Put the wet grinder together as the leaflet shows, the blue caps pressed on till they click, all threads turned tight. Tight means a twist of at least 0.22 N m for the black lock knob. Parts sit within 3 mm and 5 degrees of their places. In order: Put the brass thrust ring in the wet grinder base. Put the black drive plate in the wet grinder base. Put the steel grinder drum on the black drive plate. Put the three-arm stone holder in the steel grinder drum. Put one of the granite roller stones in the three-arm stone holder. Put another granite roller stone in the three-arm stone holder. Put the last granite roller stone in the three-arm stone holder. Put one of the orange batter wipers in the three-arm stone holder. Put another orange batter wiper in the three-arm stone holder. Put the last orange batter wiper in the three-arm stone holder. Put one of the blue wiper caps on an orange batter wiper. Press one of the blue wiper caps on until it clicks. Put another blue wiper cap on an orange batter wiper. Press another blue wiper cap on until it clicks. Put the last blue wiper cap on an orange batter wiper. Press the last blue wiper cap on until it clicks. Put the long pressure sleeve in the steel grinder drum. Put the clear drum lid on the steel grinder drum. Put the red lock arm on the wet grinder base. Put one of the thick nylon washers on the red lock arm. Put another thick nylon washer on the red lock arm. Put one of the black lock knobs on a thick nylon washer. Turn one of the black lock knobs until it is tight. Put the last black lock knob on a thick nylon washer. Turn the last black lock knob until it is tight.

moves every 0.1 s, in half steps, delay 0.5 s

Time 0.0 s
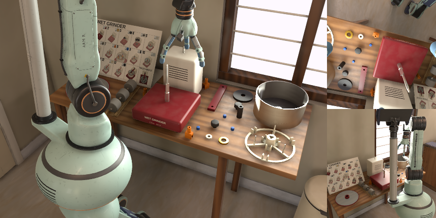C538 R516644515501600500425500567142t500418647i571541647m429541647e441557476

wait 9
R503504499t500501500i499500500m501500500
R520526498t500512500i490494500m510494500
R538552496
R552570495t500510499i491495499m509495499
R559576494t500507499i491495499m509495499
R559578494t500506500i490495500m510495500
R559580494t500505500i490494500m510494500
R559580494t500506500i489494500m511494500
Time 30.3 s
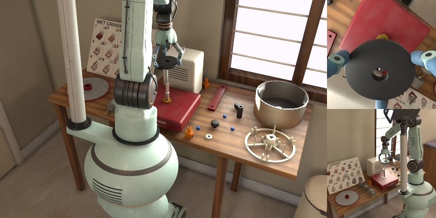C538 R499675562502600501408502539092t500443647i547525647m454525647e481559493

R500522500t500515499i479489497m521489496
R498546499
R498558499500498500500
R500560500
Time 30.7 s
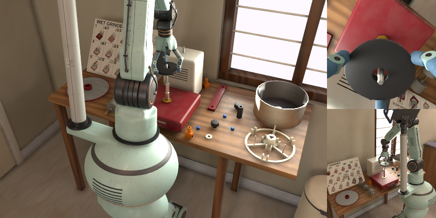C538 R499681562502600501408501539092t500443647i546526647m454525647e483560498

R500548500
R498534499
R498524499t500514499i480489497m520489497
R500518500
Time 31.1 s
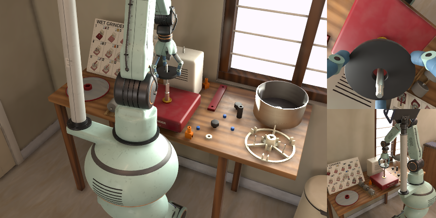C538 R499688562502600501408501539092t500443647i546526647m454525647e484562501

hold
R500502500
hold
hold
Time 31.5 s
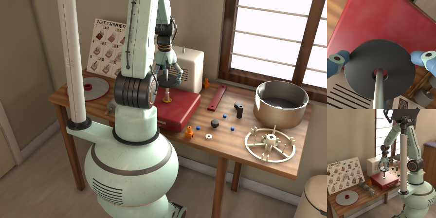C538 R499698562502600501408501538092t500443647i546526647m454525647e486565510

R501500498t500507500i490495499m510495499
Rt500500501i500500501m500500501
R500500500t500498500i502501500m498501500
Rt500496500i503502500m497502500
Rt500494500i506504500m494504500
Rt500497500i505504500m495504500
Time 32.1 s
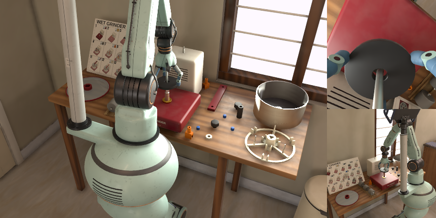C538 R499700562502600501408501538092t500443647i546525647m454525647e486566512

Rt500500499i503503500
Rt500502500
Rt500501500
hold
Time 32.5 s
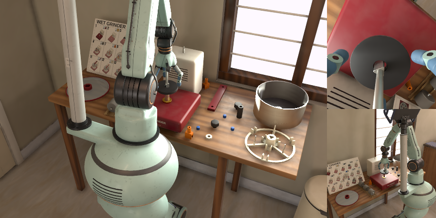C538 R499700562502600501408501538099t500440647i549527647m451527647e486566512

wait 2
R514468497500502500500t500512500i490495500m510495500
R531442493500506500500
R561458484500514500500i490494500m510495500
R591490479500522500500t500504500i490494500m510494500
R604508478500524500500t500503500i490494500m510494500
R607514476500524500500t500504500i490494500m510494500
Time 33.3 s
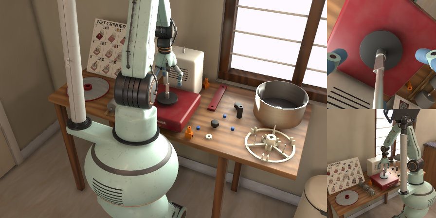C538 R499700562502600501408501538106t500439647i553530647m447530647e486566512

R606514474500524500500t500511500i489494500m511494500
R606516474498524499500t500512500i489494500m511494500
R605516476499524497500t500512500i490494500m510494500
R603516475501524498500t500513500i495497500m505497500
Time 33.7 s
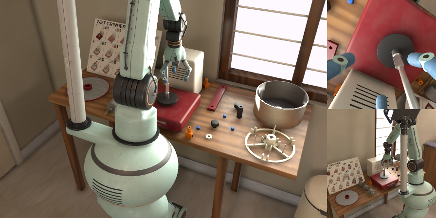C538 R512692558501600501412501547081t500451647i541524647m458524647e488563505

R606516474501524498500t500505499i494496498m506496498
R606516474499524497500t500514495i481489491m519489491
R605516476498524499500t500504499i495497498m505497498
R605516476498524499500t500511497i490494495m511494495
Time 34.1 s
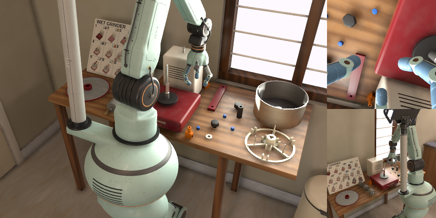C538 R535695553500600501422500563055t500461647i529517647m471517647e498567508

R605516476501524498500t500497502i510506504m490506504
R602516477501524498500t500496502i509505504
R603516475499524497500
R603516475499524497500
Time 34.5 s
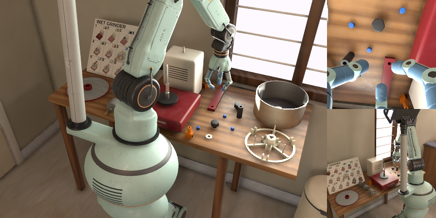C538 R558698547501600501435500576030t500473645i518511645m482511645e510572510

R605516476501524498500
R605516476500524500500
R603516475500524500500
R601516474499522497500
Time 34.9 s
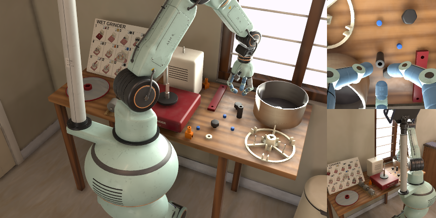C538 R581702541500600500450500586028t500476645i518511645m482511645e524580511

R598514477499522497500
R593512479501522498500
R574512483501518498500
R553508487501512498500
